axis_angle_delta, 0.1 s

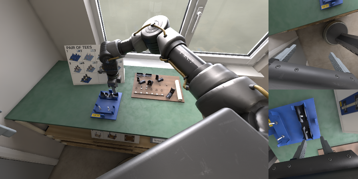R 598 -115 97, 2 0 -100, 85 -52 2, 46. L 420 292 333, 0 0 -100, -87 -50 0, 110. Base. Camera 119 -30 658, 57 -27 -77, -43 -90 0

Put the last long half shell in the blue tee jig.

right position: 1.5 -6.2 0.5; rotation: 0.88 -0.41 -0.24 2.1
left position: 0.1 -0.2 0.1; rotation: 0.99 -0.17 -0.03 0.1
base: 0.0 0.0 0.0
